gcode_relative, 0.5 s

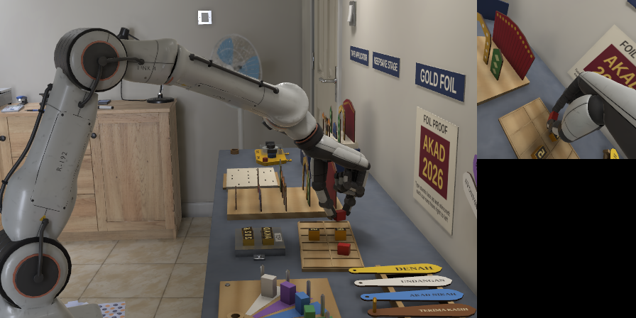R 727 139 865, 6 1 -100, 100 7 6, 6, tips 21 48 176, 22 87 178, 10 64 89, -14 60 80, -31 60 72. Base. Camera 86 -990 1298, 33 92 -23, 94 -34 -3

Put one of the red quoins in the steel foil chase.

G91 G1 X-58.5 Y21.8 Z25.1 A-1.1 B-2.9 C-8.3 S0.0
M100 (ring) 0.4 1.9 -1.0
